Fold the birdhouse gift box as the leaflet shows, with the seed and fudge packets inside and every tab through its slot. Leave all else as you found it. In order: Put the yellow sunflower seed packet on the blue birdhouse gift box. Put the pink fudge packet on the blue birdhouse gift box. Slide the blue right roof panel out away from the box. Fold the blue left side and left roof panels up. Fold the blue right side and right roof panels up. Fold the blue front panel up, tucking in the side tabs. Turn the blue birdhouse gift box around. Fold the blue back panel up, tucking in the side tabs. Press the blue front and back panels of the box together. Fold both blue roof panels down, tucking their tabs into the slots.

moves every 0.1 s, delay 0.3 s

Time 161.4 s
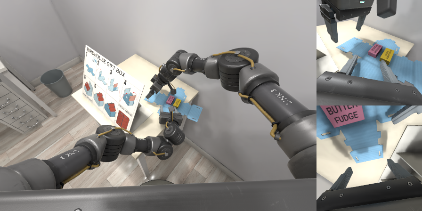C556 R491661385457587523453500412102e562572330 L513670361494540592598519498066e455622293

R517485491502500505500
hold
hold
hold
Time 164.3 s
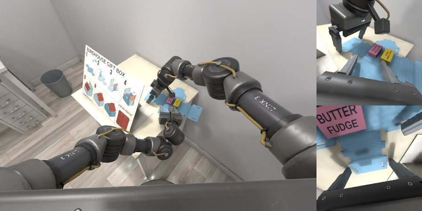C556 R491673385464591519453500412107e548580327 L513670361494539592598518498065e455622293

R500501500500500500497
hold
hold
R500501501500500500496
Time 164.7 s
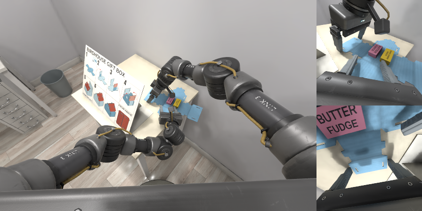C556 R491673385464591519453500412104e548580327 L513670361494539592598518498065e455622293

R500501501500500500509
hold
hold
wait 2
R500499501500500501500
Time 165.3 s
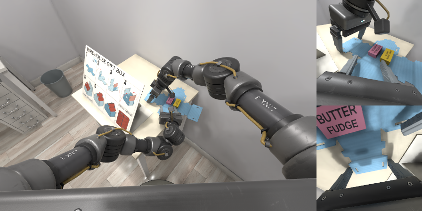C556 R491673385464591519453500412103e548580327 L513670361494539592598518498065e455622293

R500497500501500503500
R501494500503500506500
R501491500505500509500
R502488500506500512500
R503485499507500515500
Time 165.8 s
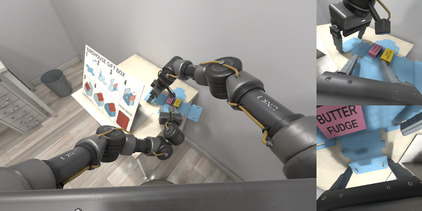C556 R491672385462590520453500412103e550580327 L513670361495539592598518498065e455622293

R504484499508500517500
R505483498509500518500
R507483497509500518500
R508484496509500518500
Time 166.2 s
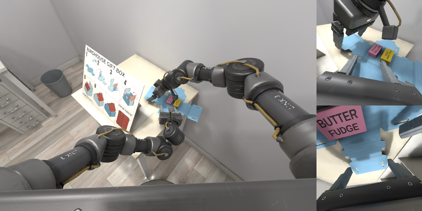C556 R492668385447580528453500412103e565581327 L513670361495539592598518498065e455622293

R510484495510500519500
R511485495510500519497
R509490497507500514500
R504496499503499507511
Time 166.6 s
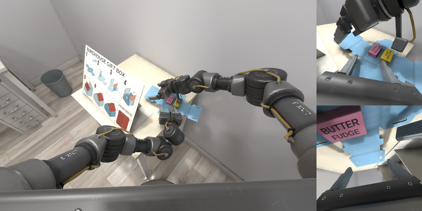C556 R494661383431562537453500412102e583586323 L513670361495539592598518498065e455622293

hold
hold
hold
R501501500
